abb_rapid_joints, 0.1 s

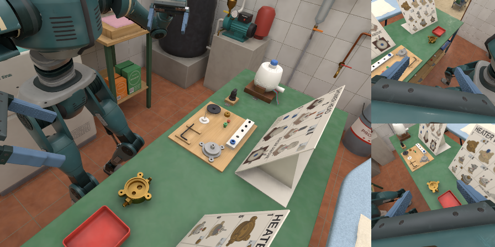R joints 59 101 -51 117 -48 56 -49, 399 -332 338, 44 63 -65, 84 -54 4, 110. L joints 7 50 34 142 -67 94 -17, 291 220 350, 31 -75 -59, -94 -35 -5, 110. Torso joints 455. Base. Camera 706 -476 652, -28 68 -68, 87 47 12
T_ROB_R: MoveAbsJ [58.8,101.2,-50.8,116.9,-47.6,56.5,-49.2], vmax, fine, tool0;
T_ROB_R: g_MoveTo 110.0;
T_ROB_L: MoveAbsJ [6.8,50.1,34.4,141.6,-67.5,94.3,-17.5], vmax, fine, tool0;
T_ROB_L: g_MoveTo 110.0;
Set_torso [455.0];
Set_base [0.0,0.0,0.0];

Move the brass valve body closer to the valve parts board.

T_ROB_R: MoveAbsJ [58.8,101.2,-50.7,117.0,-47.6,56.4,-49.1], vmax, fine, tool0;
T_ROB_L: MoveAbsJ [6.7,50.0,34.5,141.6,-67.4,94.4,-17.5], vmax, fine, tool0;
Set_base [17.1,-31.2,0.3];
